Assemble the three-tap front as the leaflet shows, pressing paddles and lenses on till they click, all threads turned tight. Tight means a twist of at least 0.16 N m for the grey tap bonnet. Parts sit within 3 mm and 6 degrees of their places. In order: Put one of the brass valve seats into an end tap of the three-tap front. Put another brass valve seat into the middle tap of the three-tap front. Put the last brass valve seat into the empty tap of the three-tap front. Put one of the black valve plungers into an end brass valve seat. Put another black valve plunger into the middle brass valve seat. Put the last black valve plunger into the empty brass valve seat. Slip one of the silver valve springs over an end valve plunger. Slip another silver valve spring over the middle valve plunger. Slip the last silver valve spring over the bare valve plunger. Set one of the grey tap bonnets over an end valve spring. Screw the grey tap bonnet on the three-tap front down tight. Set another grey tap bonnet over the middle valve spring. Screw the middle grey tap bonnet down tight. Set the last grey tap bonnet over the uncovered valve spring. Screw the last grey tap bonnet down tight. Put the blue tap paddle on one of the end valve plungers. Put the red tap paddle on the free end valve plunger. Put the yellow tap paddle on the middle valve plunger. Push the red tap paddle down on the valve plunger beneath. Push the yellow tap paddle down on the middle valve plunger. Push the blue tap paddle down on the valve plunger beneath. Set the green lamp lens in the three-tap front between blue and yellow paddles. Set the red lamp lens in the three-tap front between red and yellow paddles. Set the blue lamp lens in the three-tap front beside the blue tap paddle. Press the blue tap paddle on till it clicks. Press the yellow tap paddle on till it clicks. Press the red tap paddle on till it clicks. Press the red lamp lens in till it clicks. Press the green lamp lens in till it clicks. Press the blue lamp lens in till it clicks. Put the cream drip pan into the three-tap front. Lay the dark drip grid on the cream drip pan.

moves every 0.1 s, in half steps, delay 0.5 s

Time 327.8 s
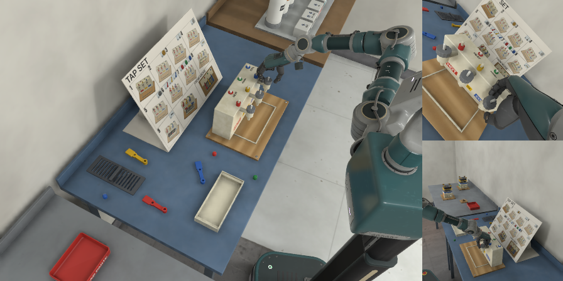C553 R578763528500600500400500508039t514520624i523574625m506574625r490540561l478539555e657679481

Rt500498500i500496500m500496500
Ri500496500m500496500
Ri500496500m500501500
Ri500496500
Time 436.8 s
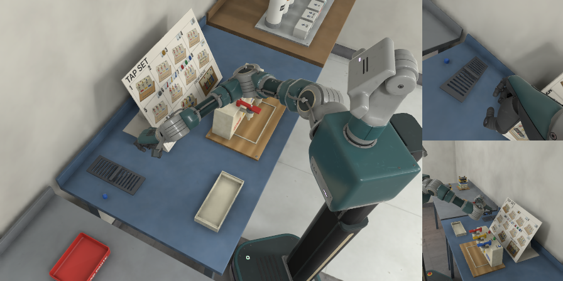C553 R458783442500600500408501539015t517526607i517568608m506543574r490540566l478539559e549725485

R425526432499472504500
R433526442499478504500
R445526453500486502500
R464522469500492502500
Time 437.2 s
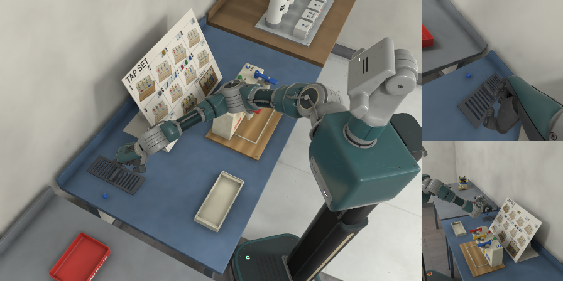C553 R441789428500600500401500516015t517526607i517568608m506543574r490540566l478539559e537731471

R481518483
R493510494
hold
hold
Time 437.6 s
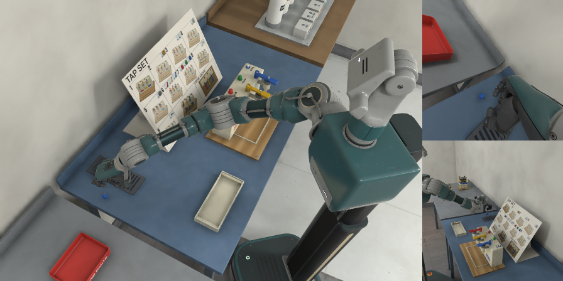C553 R426795414500600500400500498015t517526607i517568608m506543574r490540566l478539559e525732454

hold
hold
hold
R506496501
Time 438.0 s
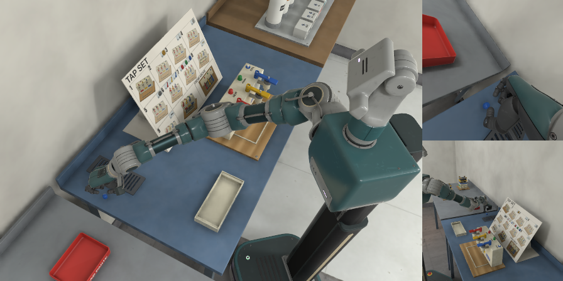C553 R421798411499600500400499495015t517526607i517568608m506543574r490540566l478539559e521732445

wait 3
R502508500
R500520502
R499526504
R499524504
